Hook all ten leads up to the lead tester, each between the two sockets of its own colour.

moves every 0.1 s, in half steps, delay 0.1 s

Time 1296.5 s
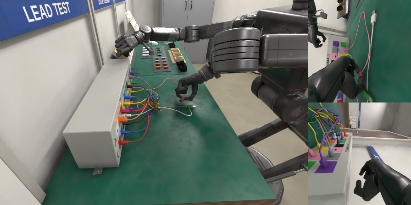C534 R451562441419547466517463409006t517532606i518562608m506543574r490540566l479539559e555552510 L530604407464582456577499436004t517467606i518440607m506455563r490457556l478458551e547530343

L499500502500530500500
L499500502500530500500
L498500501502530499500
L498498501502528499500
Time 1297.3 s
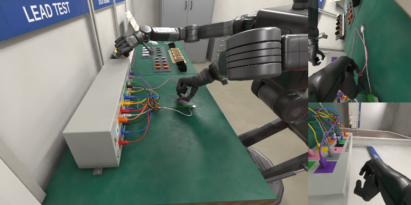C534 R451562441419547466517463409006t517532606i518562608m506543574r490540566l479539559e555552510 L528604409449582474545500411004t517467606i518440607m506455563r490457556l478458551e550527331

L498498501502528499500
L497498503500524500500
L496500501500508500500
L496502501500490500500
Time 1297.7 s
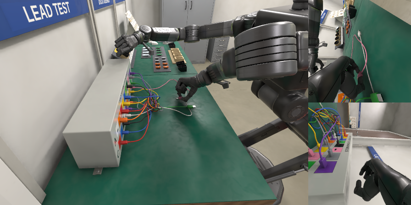C534 R451562441419547466517463409006t517532606i518562608m506543574r490540566l479539559e555552510 L527604410445582484527500404004t517467606i518440607m506455563r490457556l478458551e552524326

L496502499500478500500
L498500499500476500500
L498498499500476500500e492508521
L499500498501478502500
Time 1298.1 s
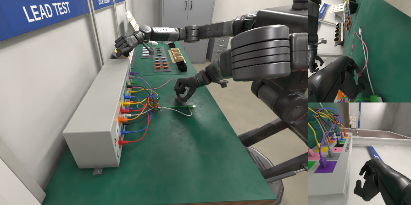C534 R451562441419547466517463409006t517532606i518562608m506543574r490540566l479539559e555552510 L526605410447582479537500407004t517467606i518440607m506455563r490457556l478458551e550526329

L499504498501482502500
L501508498500488500500
L499510498
L501512498
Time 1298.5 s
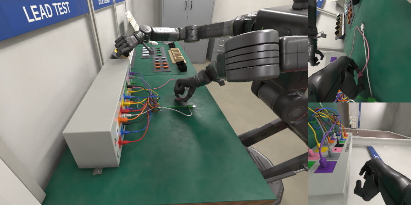C534 R451562441419547466517463409006t517532606i518562608m506543574r490540566l479539559e555552510 L526606410450582473548500412004t517467606i518440607m506455563r490457556l478458551e549529332

L501508498
L502502499
Li501505498
hold
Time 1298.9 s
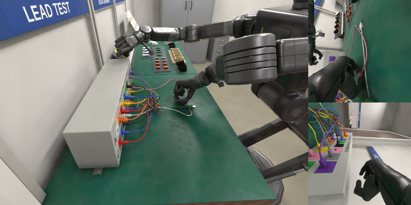C534 R452562441419547466517463409006t517532606i518562608m506543574r490540566l479539559e555552510 L526607410450582472549500413005t517467606i518440607m506455563r490457556l478458551e549530332

Lt500495498i501506497
Lt500494498i501507497
Lt500493497m500500499
Lt500497499i501504499
Lt501500500i500500499m500500501
Lt500501500i500499500m500500501
Lt500502500i500498500
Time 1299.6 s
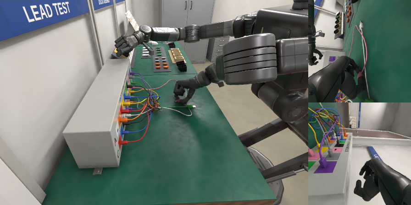C534 R451562441419547466517463409006t517532606i518562608m506543574r490540566l479539559e555552510 L526607410450582472549500413005t517467606i518440607m507455563r490457556l478458551e549530333

Lt500503500i500498500
Lt500504500i499497500
Lt500507501i499493501m500501504r500501502l500501501
Lt500507501i499492501m500500506r500502506l501502505
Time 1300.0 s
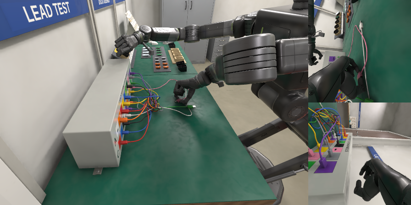C534 R451562441419547466517463409006t517532606i518562608m506543574r490540566l479539559e555552510 L526608410450582472549500413009t517470606i518438607m506455564r490457556l478458551e549530333

Li499492501m500500506r500501505l500501504
Lm500500506l500501503
Lt500500501i500498500m500501505r500501505l500501504
Lt500496499i500505499m500501502r500501504
